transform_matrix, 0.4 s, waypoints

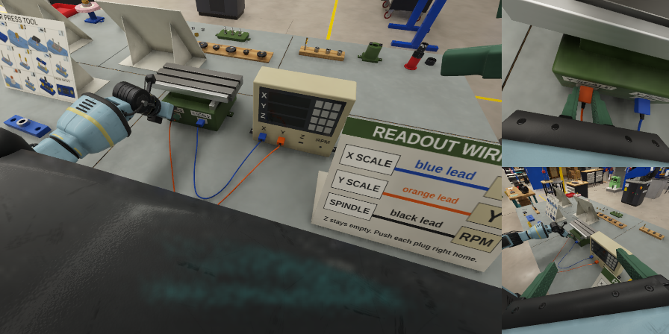R 354 -125 493, 52 74 -44, 85 -50 16, 110. L 584 487 53, 61 1 -80, 0 -100 -1, 23. Base. Head 17 54. Camera 78 23 575, 57 18 -80, 30 -95 0
right matrix: 0.105 0.850 0.516 0.354 0.455 -0.502 0.736 -0.125 0.884 0.157 -0.439 0.493; gripper: 0.110
left matrix: 0.796 -0.002 0.605 0.584 -0.006 -1.000 0.005 0.487 0.605 -0.008 -0.796 0.053; gripper: 0.023
base: 0.000 0.000 0.000
head: 0.305 0.934

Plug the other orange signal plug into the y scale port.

right matrix: 0.105 0.850 0.515 0.354 0.454 -0.502 0.736 -0.125 0.885 0.157 -0.439 0.492
left matrix: 0.794 -0.003 0.608 0.583 -0.006 -1.000 0.004 0.487 0.608 -0.007 -0.794 0.053; gripper: 0.036
